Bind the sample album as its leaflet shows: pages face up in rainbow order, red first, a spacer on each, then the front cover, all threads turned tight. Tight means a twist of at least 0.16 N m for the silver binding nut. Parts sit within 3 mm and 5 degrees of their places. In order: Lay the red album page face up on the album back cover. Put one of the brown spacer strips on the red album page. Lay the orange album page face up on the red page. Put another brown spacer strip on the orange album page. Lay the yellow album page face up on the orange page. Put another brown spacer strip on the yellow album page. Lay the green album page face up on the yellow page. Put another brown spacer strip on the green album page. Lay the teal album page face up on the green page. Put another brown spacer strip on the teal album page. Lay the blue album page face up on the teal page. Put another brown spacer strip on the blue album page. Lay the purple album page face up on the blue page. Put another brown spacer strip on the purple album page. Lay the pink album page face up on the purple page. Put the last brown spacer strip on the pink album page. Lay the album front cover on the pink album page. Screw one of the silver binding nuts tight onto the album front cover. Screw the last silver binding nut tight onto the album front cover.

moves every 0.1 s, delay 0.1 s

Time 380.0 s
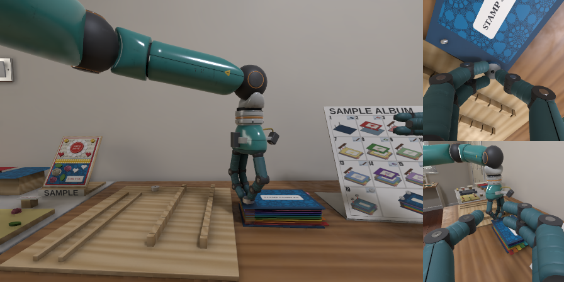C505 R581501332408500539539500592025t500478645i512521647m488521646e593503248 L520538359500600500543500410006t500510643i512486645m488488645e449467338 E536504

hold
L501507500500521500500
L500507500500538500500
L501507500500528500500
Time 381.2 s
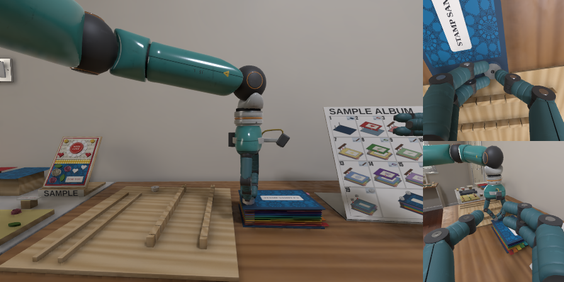C505 R581501332408500539539500592025t500478645i512521647m488521646e593503248 L520538359500600500471500404006t500510643i512486645m488488645e448468338 E536504

hold
L500507499500521500500
L500507499500538500500
L500507499500528500500
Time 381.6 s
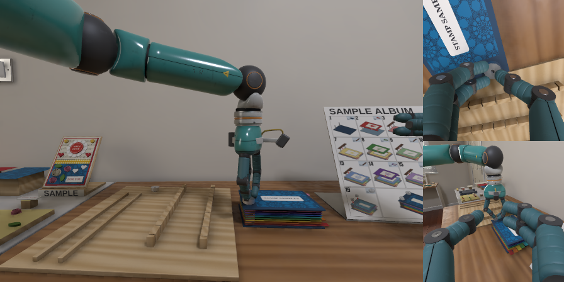C505 R581501332408500539539500592025t500478645i512521647m488521646e593503248 L519538359500600501452501412006t500510642i512485645m488489645e448468338 E536504

L501507499499511500500
hold
hold
L501503498t500481489i500519492m500515493
L501500498t500488494i500513495m500508496
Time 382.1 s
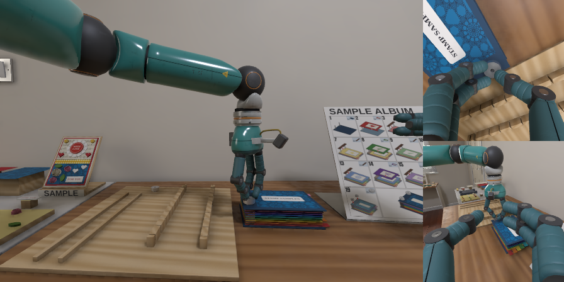C505 R581501332408500539539500592025t500478645i512521647m488521646e593503248 L519538359501600500439500421005t500510642i512484645m488490645e448468338 E536504

L501499498t500503500i500501499m500496500
L501499499500500500500t500515503i500492501m500487502
L501498499500494500500t500517503i500490501m500485502
L500497500500486500500t500513503m500489502
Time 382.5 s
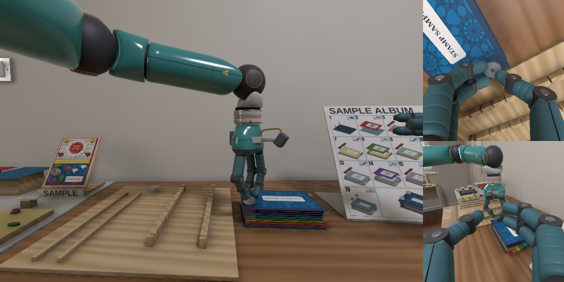C505 R581501332408500539539500592025t500478645i512521647m488521646e593503247 L520538359501600500439500421012t500514643i512484645m488486645e448468338 E536504

L500497500500477500500t500505501i500496501
L500499500500469501500m500499500e503496500
L500502500499466501500
L501504500499467500500
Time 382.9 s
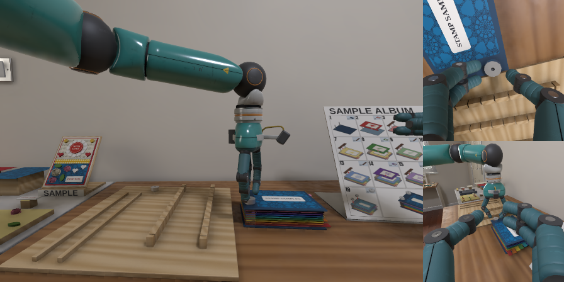C505 R581501332408500539539500592025t500478645i512521647m488521646e593503247 L520537358500600500474500403033t500526646i512475647m488476647e448467338 E536504

L501507500500473500500
L500508500500482500500
L500505500500491500500
hold
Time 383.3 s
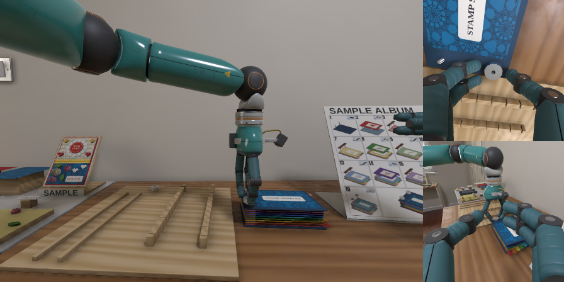C505 R581501332408500539539500592025t500478645i512521647m488521646e593503247 L520539359500600500507500400033t500526646i512475647m488476646e449468338 E536504

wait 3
L500501500
hold
L500501500
hold
hold
L501500499t500495500i500506500m500504500
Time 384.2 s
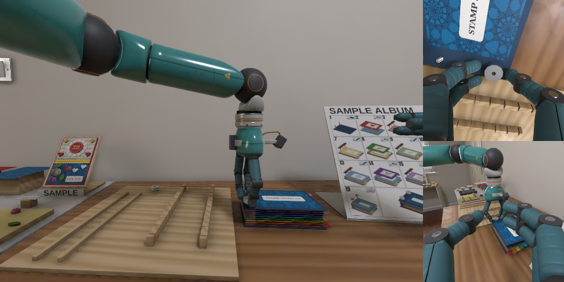C505 R581501332408500539539500592025t500478645i512521647m488521646e593503247 L520540359500600500509500400033t500526646i512475647m488476646e449468338 E536504

L502500498
L501500498t500495500i500506500m500504500
L500501499500501500500t500495500i500506500m500504500
L500503500500507500500t500495500i500506500m500504500
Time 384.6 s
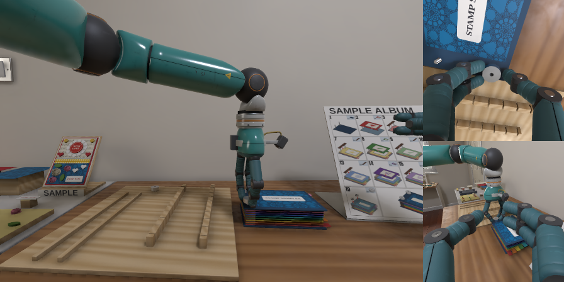C505 R581501332408500539539500592025t500478645i512521647m488521646e593503247 L520540358500600500509500400023t500521645i512481647m488480646e449468338 E536504

L500505500500515500500t500495500i500501499m500504500
L499505499500523500500t500499500m500504500
L499505499500528500500t500494498i500506498m500504499
L499505500500520500500t500484493i500516495m500513495
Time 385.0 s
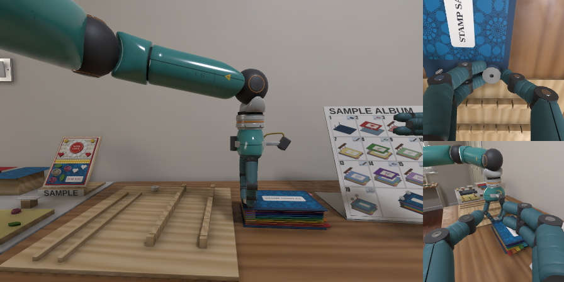C505 R581501332408500539539500592025t500478645i512521647m488521646e593503247 L520540358500600500483500401018t500518646i512482647m488482647e449469338 E536504

Lt500474486i500524490m500520491
Lt500472485i500524490m500522490
Li500522491
hold
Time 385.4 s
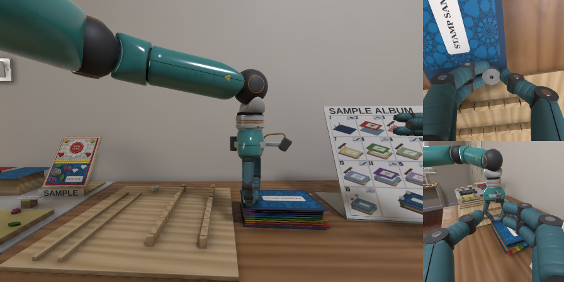C505 R581501332408500539539500592025t500478645i512521647m488521646e593503247 L521541358501600500472500404014t500516645i512487646m488483646e449469338 E536504

L498504501500503501500i500519492
L498504501500520501500e501499500
L498504501500536500500e500499500
L498504501500527500500
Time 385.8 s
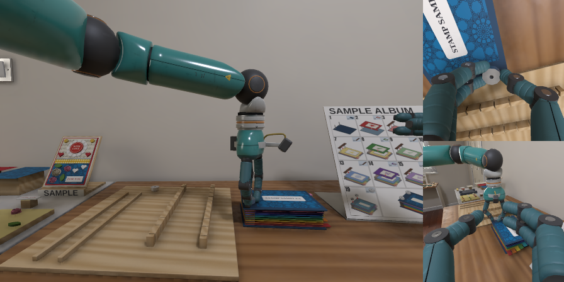C505 R581501332408500539539500592025t500478645i512521647m488521646e593503247 L520541358500600500454500411013t500516644i512487646m488484646e449469338 E536504

L499504500500511500500
Li500521491m500518492
hold
L500504499499504501500
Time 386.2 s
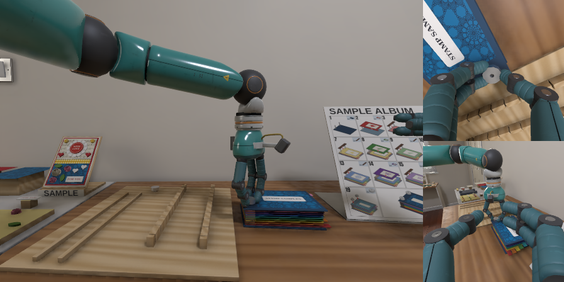C505 R581501332408500539539500592025t500478645i512521647m488521646e593503247 L520541358501600500440501420013t500516644i512486646m488486645e448468338 E536504

L500504500500521501500
L500504500500536501500
L499504499500528501500
L499503500500512501500t500476487i500522490
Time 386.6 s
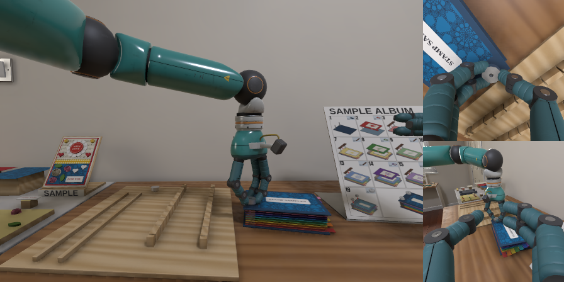C505 R581501332408500539539500592025t500478645i512521647m488521646e593503247 L520541358501600500416501445009t500513644i512486646m488488644e448469338 E536504

Li500523490
hold
Li500523490
Rt500504500i500496500m500496500
R497502502499501498500t500505500i500495500
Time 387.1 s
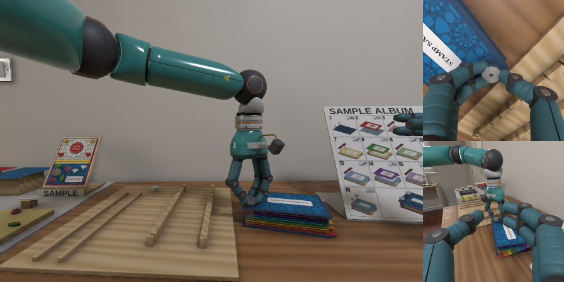C505 R581501332408500539539500592025t500478645i512521647m488521646e593503247 L520541358501600500415500447011t500514644i512485646m488487645e448469338 E536504

R493504505497503496500t500505500i500495500m500495500
R487507508494505493500t500505500i500495500m500495500
R482510511493507489500t500505500i500495500m500495500
R478511512492509488500t500505500i500495500m500495500
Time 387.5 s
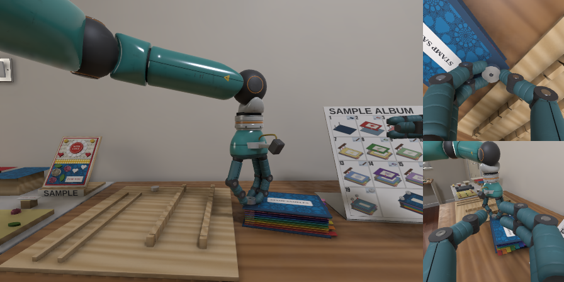C505 R578503334410508543543502590014t500484645i512516647m488516646e592507246 L520541358500600500415500447013t500515644i512484646m488487645e448469338 E536504

R477512513491509488500t500505500i500495500m500495500
R477512513491509487500t500505500i500495500m500495500
R477512513492509487500t500505500i500495500m500495500
R477513513492509487500t500505500i500495500m500495500
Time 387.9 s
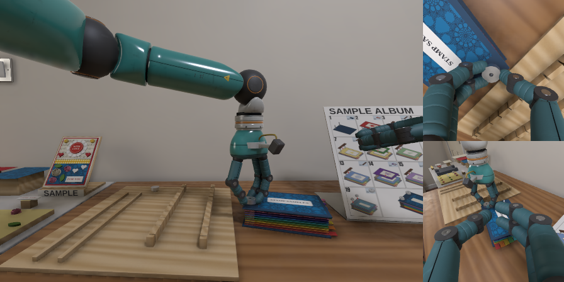C505 R568509340420531552555504583002t500490645i512510647m488510647e590513244 L520541358500600500415500447013t500515644i512484646m488486645e448469338 E536504

R478513513491509487500t500501500i500499500m500499500
R479514513490508487500t500504498i500496498m500496498e497494506
R481516512491508488500t500509496i500493497m500493497e497493508
R483522512493507490500t500512494i500490496m500490496
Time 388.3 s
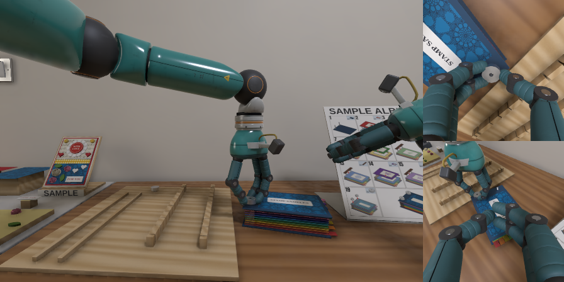C505 R558516346438556555567502574000t500495645i512505646m488505646e587512246 L520541358500600500415500447013t500515644i512484646m488486645e448469338 E536504

R484529511495505492500t500508496i500493497m500494497
R487536510t500501500i500499500m500499500
R491539507t500500501m500500501
R495531505t500501500
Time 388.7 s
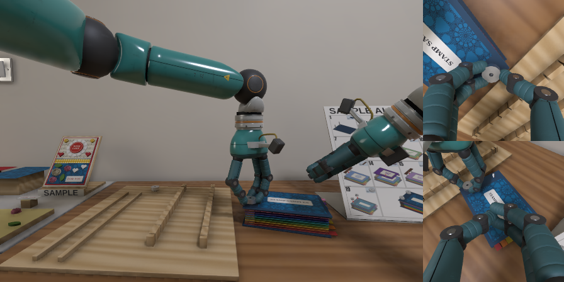C505 R553527351447564555572500569000t500496644i512504646m488504645e584514248 L520540358500600500415500447013t500515644i512484646m488486645e448469338 E536504

R498520503m500498499
R498511502m500498499
R498508502
R499506502
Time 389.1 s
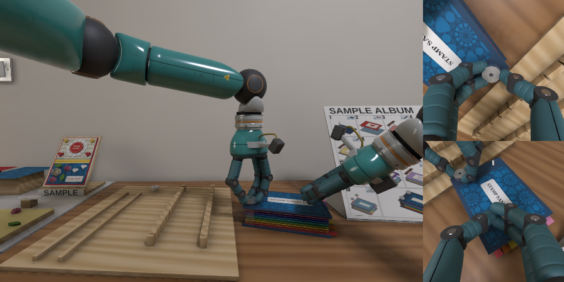C505 R551537352447564555572500570000t500496645i512504646m488504646e581517247 L520540358501600500415500447013t500515644i512484646m488486645e448469338 E536504

R499506501
Ri500498499
Rt500502499
hold
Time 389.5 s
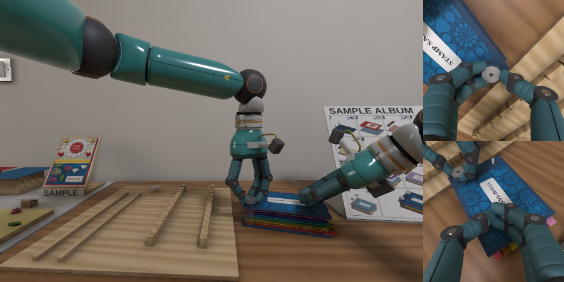C505 R550539353447564555572500569000t500495645i512504646m488504646e580518248 L520540359500600500415500447013t500515644i512484646m488486645e448469338 E536504

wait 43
Lm500516493
hold
hold
L500503499500504500500
L499503499500508500500
L500502500500511501500
L500501500500512501500
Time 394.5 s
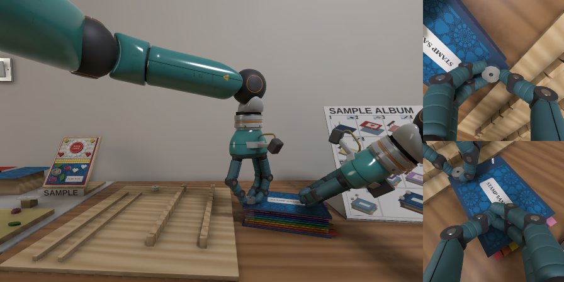C505 R550539352447564555572500569000t500495645i512504646m488504646e580518248 L520540359501600500413501451013t500515644i512483646m488486645e448469338 E536504

L500501499
L500501499499504500500
hold
L501501499i500527488m500513494
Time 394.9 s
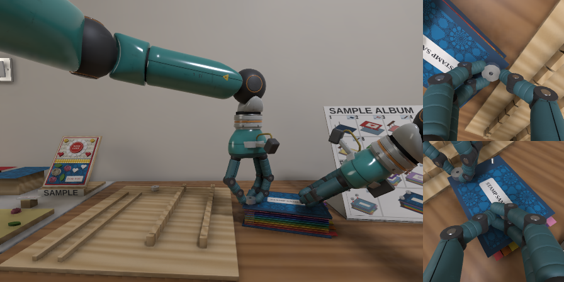C505 R550539352447564555572500569000t500495645i512504646m488504646e580517248 L520540359501600500408501462012t500515644i512482647m488488645e448469338 E536504

Lt500479490i500522492m500510496
Lt500492497i500509498m500504499
L501500499t500501500i500499500m500499500
Lt500502500i500498500m500498500
L501500499500499501500t500503500i500497500m500497500
R500503500 L501496498500493501500t500503500i500496500m500496500
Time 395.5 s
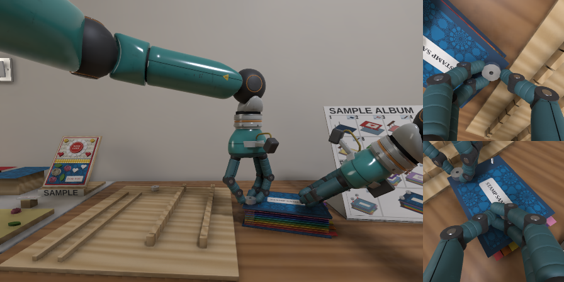C505 R550539352447564555572500569000t500495645i512504646m488504646e580517248 L520540359501600500408500462016t500517645i512480647m488487645e448469338 E536504

L502492498500485500500t500507500i500494500m500491500
L502491498500474500500i500496500m500490501
L501494499500464500500i500498500m500492501e502493500
L501498500500455500500m500496501e502495500
